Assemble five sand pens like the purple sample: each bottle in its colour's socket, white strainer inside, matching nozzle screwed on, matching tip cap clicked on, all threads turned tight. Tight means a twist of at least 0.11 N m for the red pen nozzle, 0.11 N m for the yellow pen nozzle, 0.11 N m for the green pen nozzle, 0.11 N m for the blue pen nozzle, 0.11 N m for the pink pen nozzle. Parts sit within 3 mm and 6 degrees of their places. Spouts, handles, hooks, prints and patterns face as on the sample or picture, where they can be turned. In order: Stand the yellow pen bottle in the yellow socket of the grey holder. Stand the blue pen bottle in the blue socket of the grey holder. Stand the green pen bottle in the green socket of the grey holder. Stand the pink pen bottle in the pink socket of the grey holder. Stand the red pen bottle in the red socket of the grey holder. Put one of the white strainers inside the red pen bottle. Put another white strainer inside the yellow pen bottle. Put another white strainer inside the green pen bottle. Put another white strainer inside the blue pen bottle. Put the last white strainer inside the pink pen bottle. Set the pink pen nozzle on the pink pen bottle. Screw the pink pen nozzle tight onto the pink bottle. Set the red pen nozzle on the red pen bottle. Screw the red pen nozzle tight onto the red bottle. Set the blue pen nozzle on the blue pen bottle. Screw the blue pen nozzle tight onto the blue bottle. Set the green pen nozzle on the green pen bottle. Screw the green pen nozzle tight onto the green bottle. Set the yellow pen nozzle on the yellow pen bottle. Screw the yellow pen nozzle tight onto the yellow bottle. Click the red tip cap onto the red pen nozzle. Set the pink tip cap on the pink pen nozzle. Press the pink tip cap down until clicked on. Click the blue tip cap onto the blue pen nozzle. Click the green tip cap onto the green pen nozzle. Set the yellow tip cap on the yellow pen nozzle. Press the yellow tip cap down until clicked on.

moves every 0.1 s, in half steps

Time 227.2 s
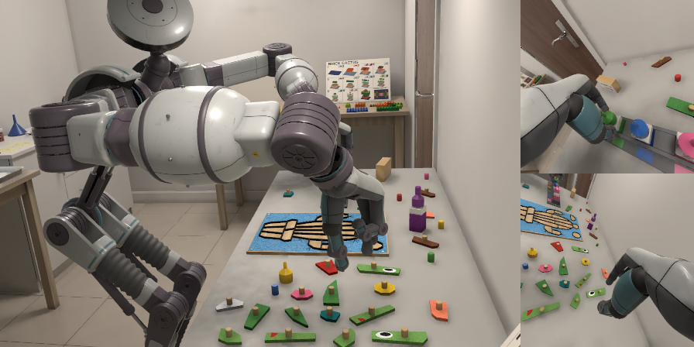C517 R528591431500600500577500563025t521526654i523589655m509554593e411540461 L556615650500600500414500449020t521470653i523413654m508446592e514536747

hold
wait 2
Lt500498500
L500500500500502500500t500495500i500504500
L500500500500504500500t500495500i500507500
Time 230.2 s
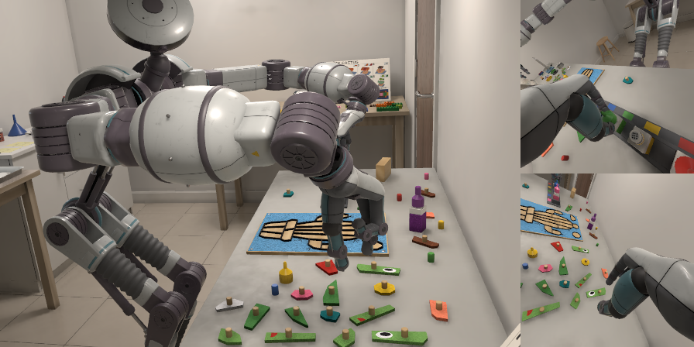C517 R528591431500600500577500563025t521526654i523589655m509554593e411540461 L556616650500600499577500564010t521462653i523420654m509445579e512550752

L499504498503552501500
L497502499503548501500
L498502501503546501500
L498504501503546501500
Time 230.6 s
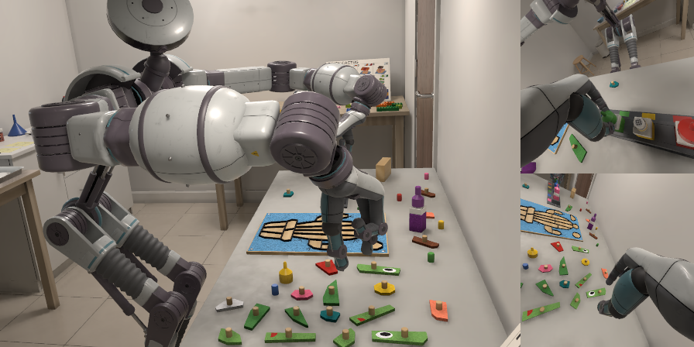C517 R528591431500600500577500563025t521526654i523589655m509554593e411540461 L556616650500600499593500536010t521462653i523420654m509445579e517552744

L499504498503546501500t505471490m500499500
L500502500503546501500
L500502500503546501500
L498504501503546501500
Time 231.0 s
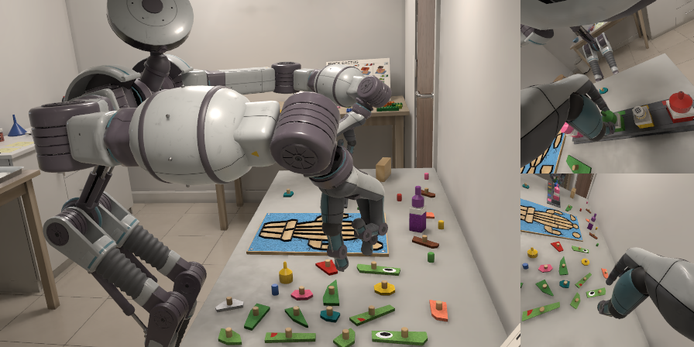C517 R528591431500600500577500563025t521526654i523589655m509554593e411540461 L556616649500600499600500505010t522462653i523420654m509444579e521552737

L498504501503546501500
L498502501502546499500
L498502501502546499500
L499502503502548499500
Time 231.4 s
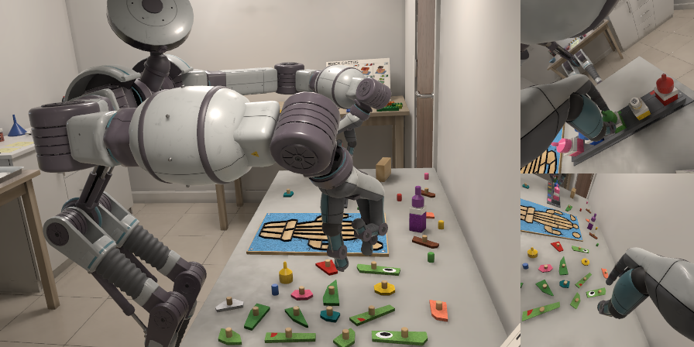C517 R528591431500600500577500563025t521526654i523589655m509554593e411540461 L556616649500600499596500474010t524463653i523420654m509444579e523553731

L499504503503548501500
L499502503503546501500
L499502503503542501500
L501502502502532499500t497471490
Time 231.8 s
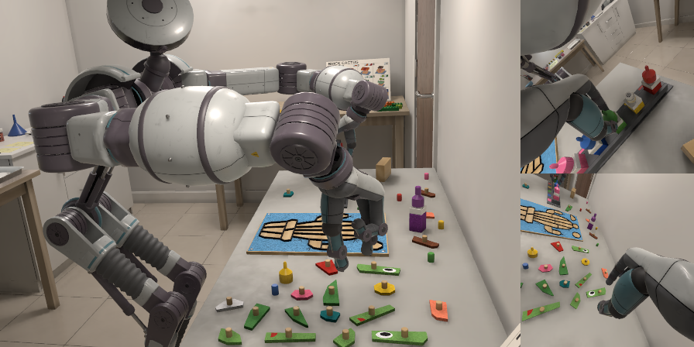C517 R528591431500600500577500563025t521526654i523589655m509554593e411540461 L556616649500600500584500446010t528462653i523420654m509444579e525552727

L501504502502522499500
L499502503502516499500
L501500502500500500500t494472489
hold
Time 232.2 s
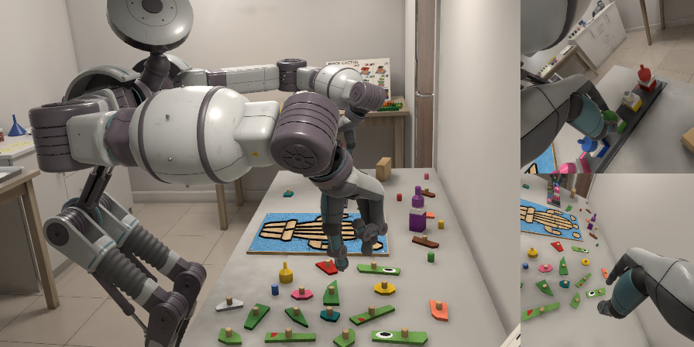C517 R528591431500600500577500563025t521526654i523589655m509554593e411540461 L556616649500600500581500442010t527462653i523420654m509444579e526549726

hold
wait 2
L500500500500502500500t497475492i505527491
L501500502500504500500t497489497i502513497e500490500
Lt499500500i499500500
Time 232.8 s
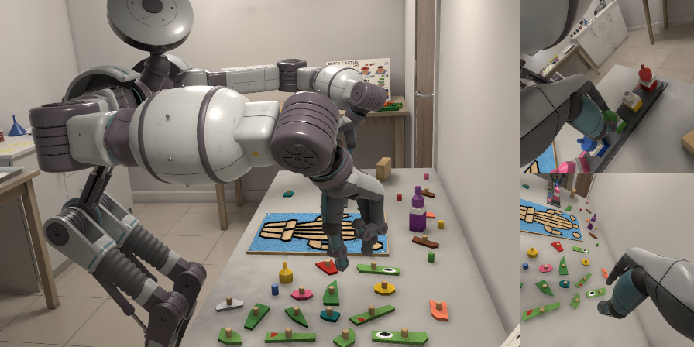C517 R528591431500600500577500563025t521526654i523589655m509554593e411540461 L556616649499600500581500442010t527462653i523419655m509444579e526549726

Lt500501500i500499500
L500502500
L500498500t500500499
L499476498500500500500t500501500i500499500e500474500
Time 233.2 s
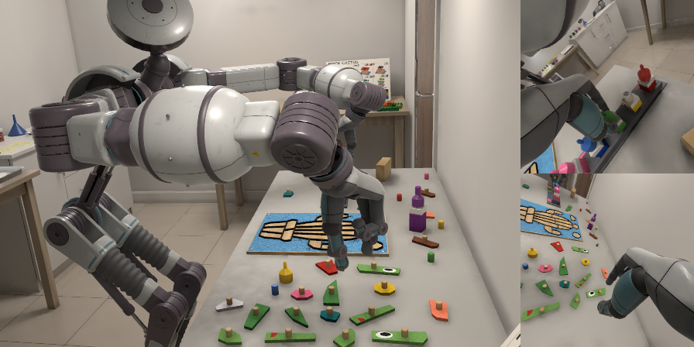C517 R528591431500600500577500563025t521526654i523589655m509554593e411540461 L556616649500600500581500441014t527464653i523417655m509444579e526548726

L497450495500496500500t498506500i499495500m500501502e501458497
L491428477500494500500t496510500i499491499m500501507e503446486
L483428457500492500500t495508500i499493500e506450475
L472442423500480500500t496504500i500498500m500500507e515464451
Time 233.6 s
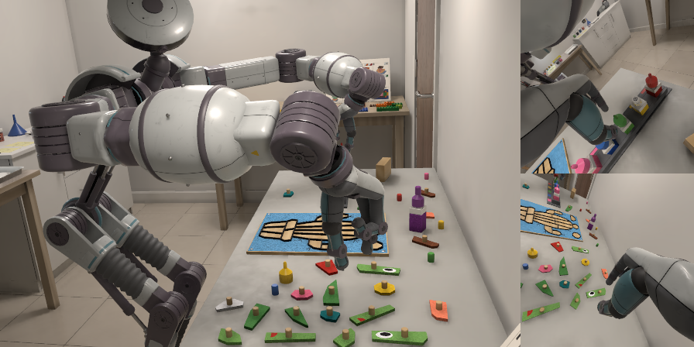C517 R528591431500600500577500563025t521526654i523589655m509554593e411540461 L554606647500600500582500443023t525471653i522411654m509445583e526539724

L464462395500466500500m500500507e517480440
L456480379500448500500m500501506e518494437
L454494376498434501500m500500503e514502449
L452506377498426501500m500500502e512510458
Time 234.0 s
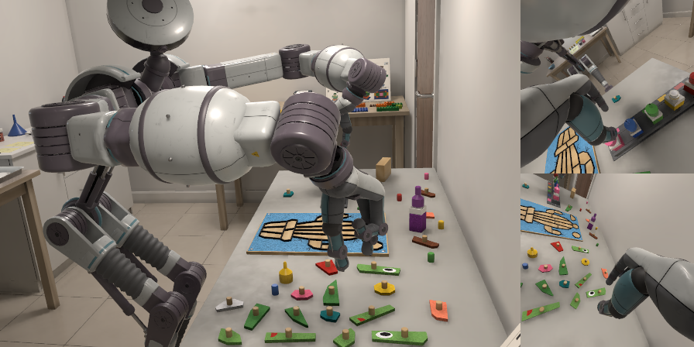C517 R528592431500600500577500563025t521526654i523589655m509554593e411540461 L546599623501600501596499473025t522474653i522410655m509446591e530536712

L454506376498424501500e509508464
L453508374497424502500e507510470
L453506374496424500500e504502476
L451508375496424500500e504500479
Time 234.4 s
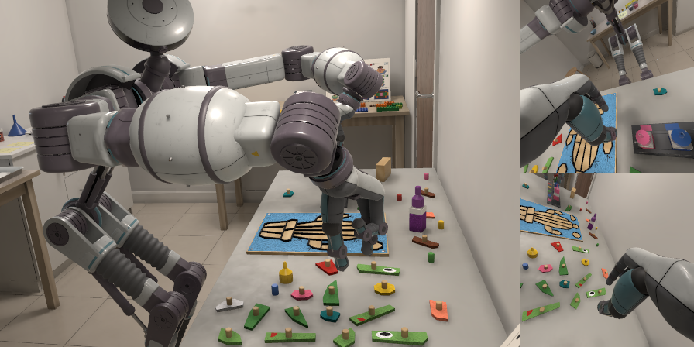C517 R528591431500600500577500563025t521526654i523589655m509554593e411540461 L537600598500600502597499525025t522474653i522410655m509446592e531537704

L452506377496422500500e502490477
L452510377496422500500e503490475
L456506375494422499500e501470464
L453512374494424499500e499458453
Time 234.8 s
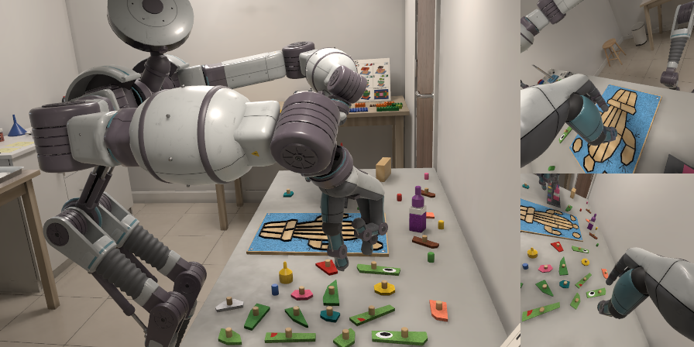C517 R528592431500600500577500563025t521526654i523589655m509554593e411540461 L528602573500600502571498571025t522474653i522410655m509445592e532533697

L454506376494424499500e494432440
L454508383494428499500e487416426
L456506391496432498500e476396411
L462504399496440498500e461380395
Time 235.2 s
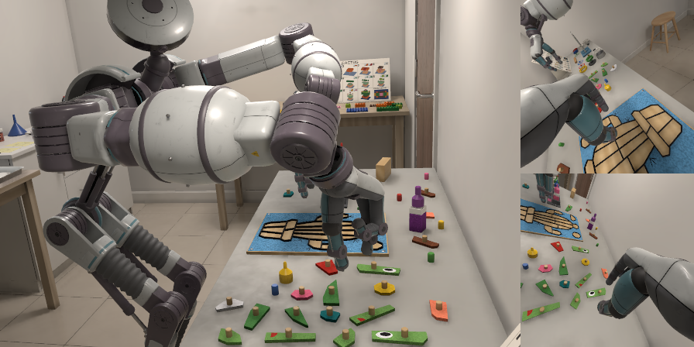C517 R528591431500600500577500563025t521526654i523589655m509554593e411540461 L520603552500600502534498594025t522474653i522410655m509445592e530516681

L465504409496446498500e443366385
L468506417496450498500e421358372
L471506422496452498500e407370364
L473506430497454499500e412404376
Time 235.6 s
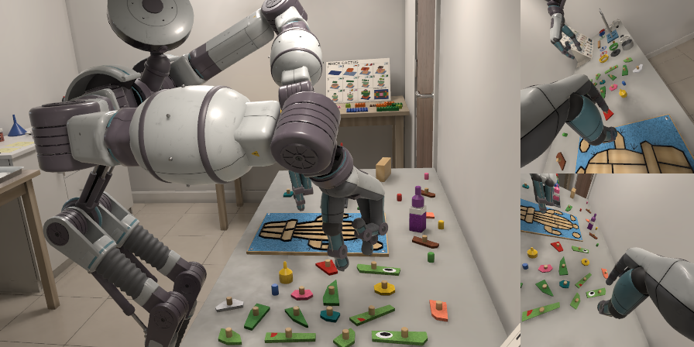C517 R528591431500600500577500563025t521526654i523589655m509554593e411540461 L513604532500600501493499600025t522474653i522410655m509445592e516491656

L475506433499458498500e433446398
L477508432499458498500e461490418
L471518415498452497500e493544424
L464530395498444497500e517600417
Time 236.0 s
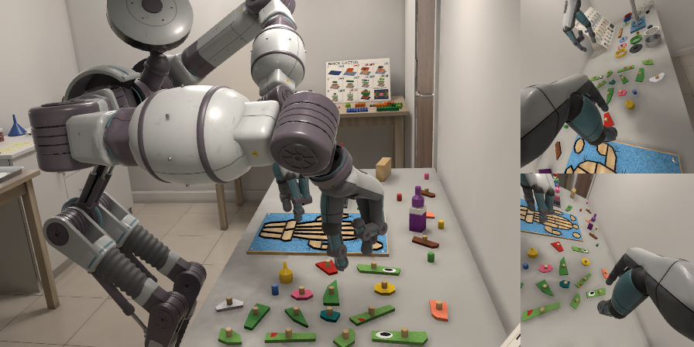C517 R528591431500600500577500563025t521526654i523589655m509554593e411539461 L508606518499600501463499593025t522474653i522410655m509445592e508489638

L462550396498450497500e527634418
L470564413498464497500e528648431
L483570445498480497500e527638455
L492560472e525610483
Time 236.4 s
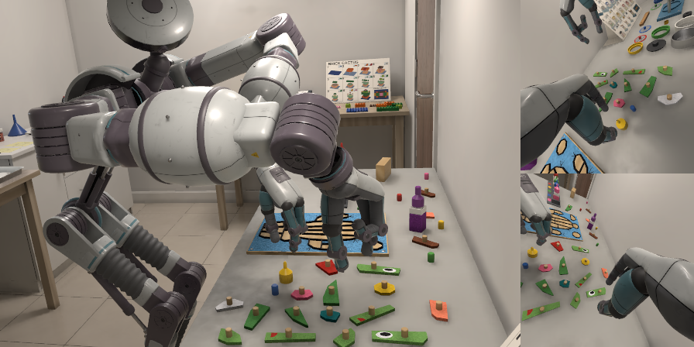C517 R528592431500600500577500563025t521526654i523589655m509554593e411540461 L501617500500600501440499580025t522474653i522410655m509445592e514516624

L500538493e516566495
Le508528502
hold
L497500499500500500500
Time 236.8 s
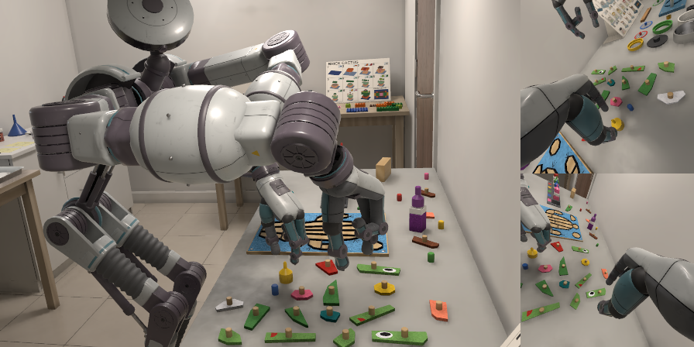C517 R528591431500600500577500563025t521526654i523589655m509554593e411539461 L501622499500600500439500580025t522474653i522410655m509445592e516524624

hold
hold
hold
hold
L501498502
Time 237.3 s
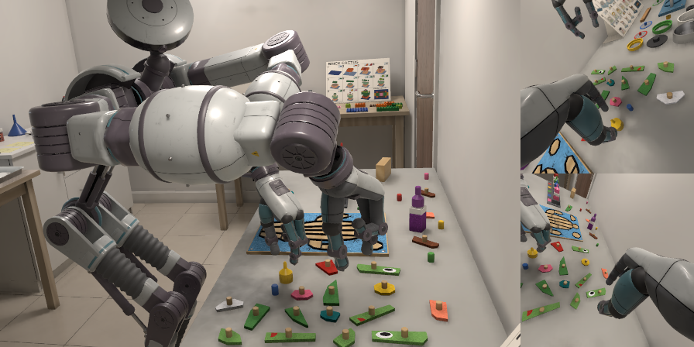C517 R528591431500600500577500563025t521526654i523589655m509554593e411539461 L501622499500600500439500579025t522474653i522410655m509445592e516524624

hold
hold
hold
Re500502500 L500516500e509530504
L503530501e516562507
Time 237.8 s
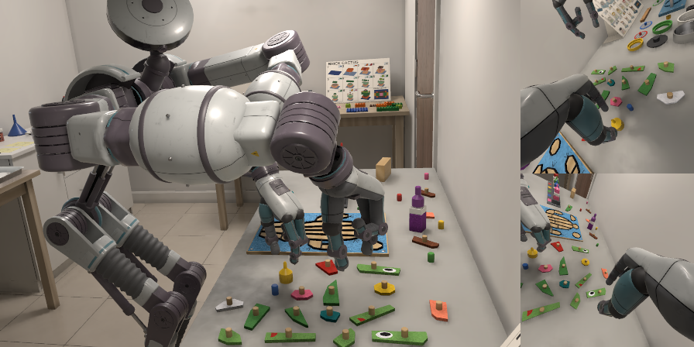C517 R528591431500600500577500563025t521526654i523589655m509554593e411539461 L501622499500600500439500580025t522474653i522410655m509445592e516525624

L503542501e520580514
L503542501e515578509
L499536498e511566510
L498536501e507552507
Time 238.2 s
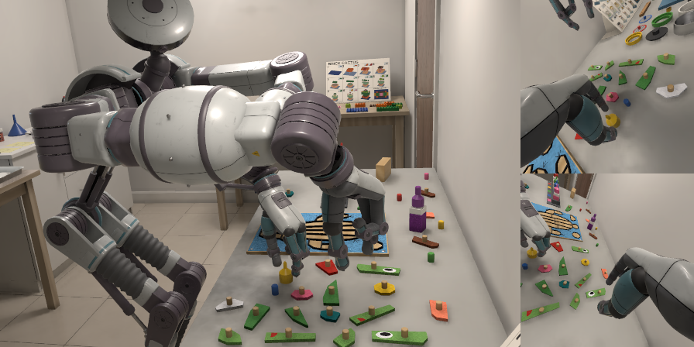C517 R528591431500600500577500563025t521526654i523589655m509554593e411540461 L501631500500600501439499579025t522474653i522410655m509445592e519541626

L500518500e503530501
L500508500e501512502
Le500502500
hold
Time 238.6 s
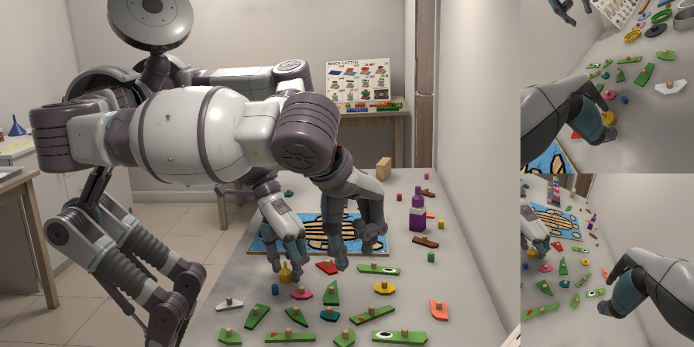C517 R528591431500600500577500563025t521526654i523589655m509554593e411540461 L501633500500600500439500579025t522474653i522410655m509445592e520544627

hold
hold
L500502500t499498500i500502500e502512503
Lt499495500i500505500e503522505
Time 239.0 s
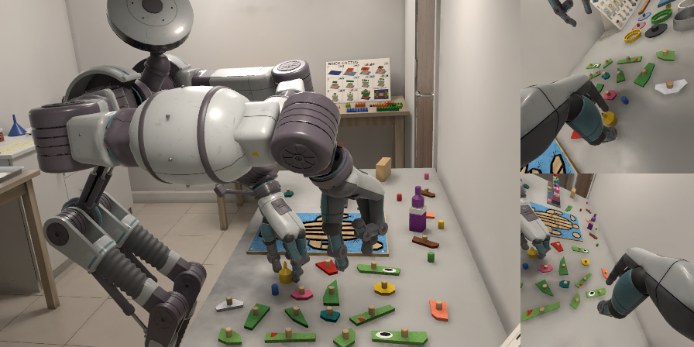C517 R528591431500600500577500563025t521526654i523589655m509554593e411540461 L501633500500600500439500580024t522473653i522411655m509445592e520545627

Lt500492500i501508500
Lt500490500i501510500
Lt500497499i500503499
Lt501489497i502512497m500500498
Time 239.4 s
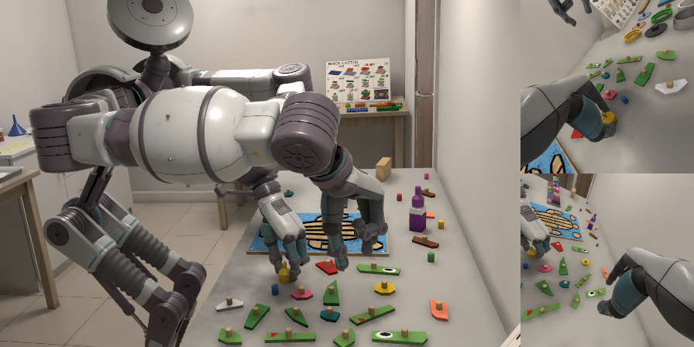C517 R528591431500600500577500563025t521526654i523589655m509554593e411540461 L501633500500600500439500579013t521466653i523418654m509445592e520547627

Lt502478493i503522493m500501496
Lt503472491i505527491
Lm500500496
L500496500t503472491i504527490m500500496
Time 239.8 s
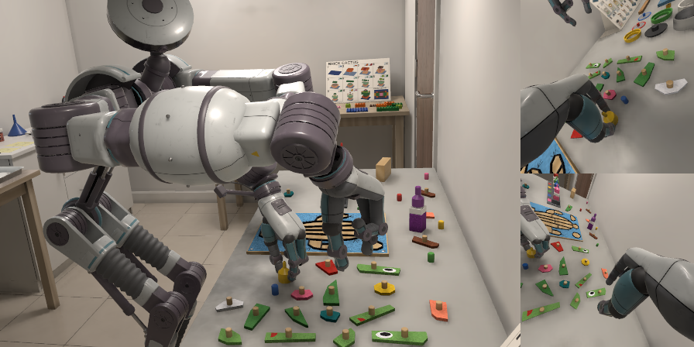C517 R528591431500600500577500563025t521526654i523589655m509554593e411540461 L501633500500600500439500579010t521463652i525421654m509446587e520547627

L500476500i503527490m500500496e507520515
L500450504500498500500m500500496e511540526
L505426520500496500500e517554539
L512412539500496500500m500500496e520548548
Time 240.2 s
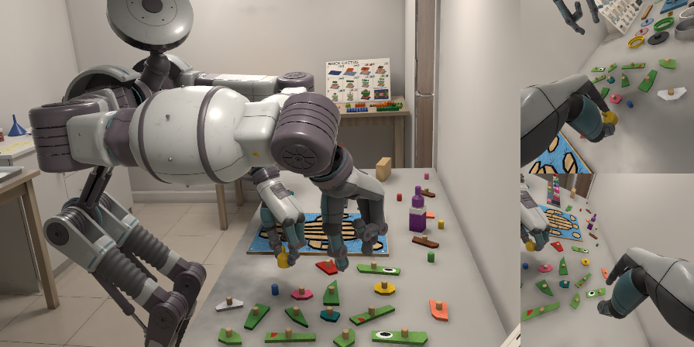C517 R528591431500600500577500563025t521526654i523589655m509554593e411540461 L502622502500600500438500578010t521463653i523421654m509446583e522553631

L525416567500492500500e528522565
L533428588500488500500e533490581
L537448606500482500500m500499498e534478594
L541464616502480499500e531476596
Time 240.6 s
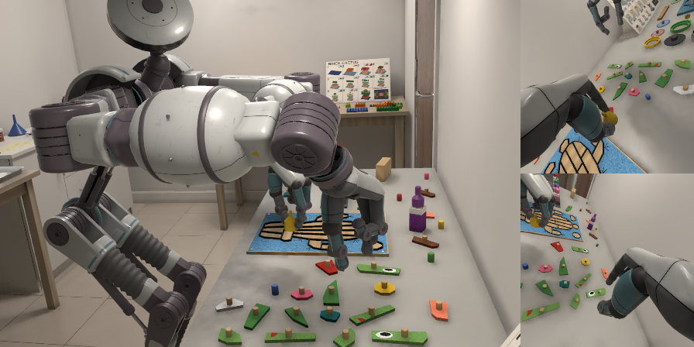C517 R528591431500600500577500563025t521526654i523589655m509554593e411540461 L507610517500600499432501574010t521463653i523421654m509446580e528554647

L542478622503478501500e527484601
L544486621503478501500e522488601
L544488621503476501500e518490606
L542488622503476501500e514488607
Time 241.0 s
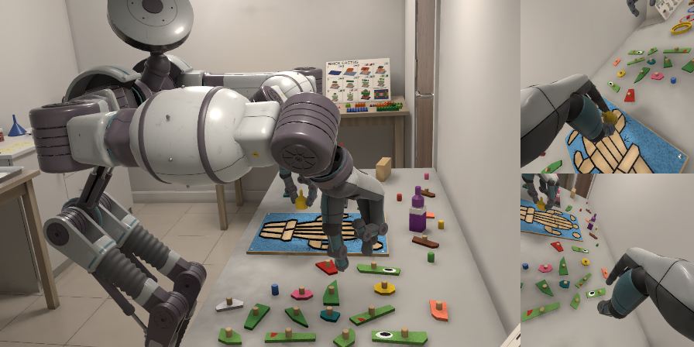C517 R528591431500600500577500563025t521526654i523589655m509554593e411540461 L517606544500600499420501561010t521463653i523421654m509445579e533552668

L542488622503476501500e510488611
L542488622503478501500e503488608
L544488621503478501500e498490612
L543488624503476501500e493490610
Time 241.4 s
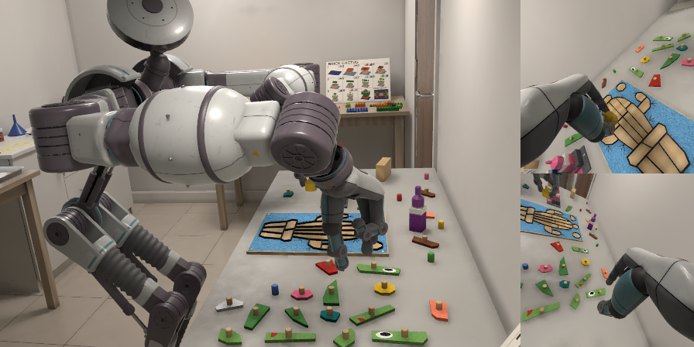C517 R528591431500600500577500563025t521526654i523589655m509554593e411540461 L525603568500600500412500548010t521463653i523421654m509445579e533551690

L543490624503476501500e489490615
L542490622503478501500e482490612
L542488622500478500500e475490612
L542488622500476500500e470488615
